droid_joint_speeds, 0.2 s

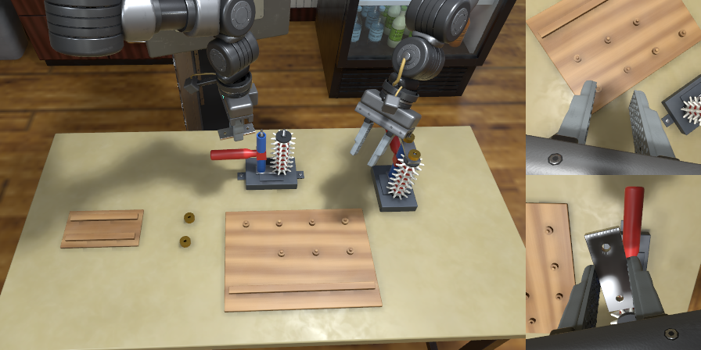R joints 111 3 -101 122 -71 12 120, 377 -29 968, 0 0 -100, -100 1 0, 27. L joints 113 46 -114 114 -47 7 -78, 544 198 999, 25 -44 -86, -87 -50 0, 32. Torso joints 706. Base. Camera 1020 -176 1672, -57 19 -80, 29 96 2

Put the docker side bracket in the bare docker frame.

[0.22, -0.57, -0.11, -0.57, 0.30, 0.27, 0.67, 0.99, 0.00, 0.01, 0.00, 0.00, 0.00, 0.00, -0.01, 0.70, 0.001, 0.000, 0.000, 0.00]
